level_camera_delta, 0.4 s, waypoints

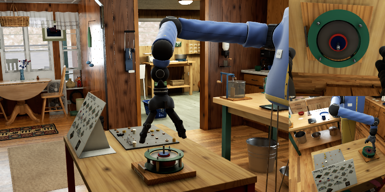R 67 393 1310, 2 100 -8, 94 0 35, 152, tips 0 -92 177, 15 91 178, -15 91 178. Base. Camera 1396, 0 17 99, 100 3 0

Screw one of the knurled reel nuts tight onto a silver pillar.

R495498542500491501484t500513500i500487500m500487500 B500500500
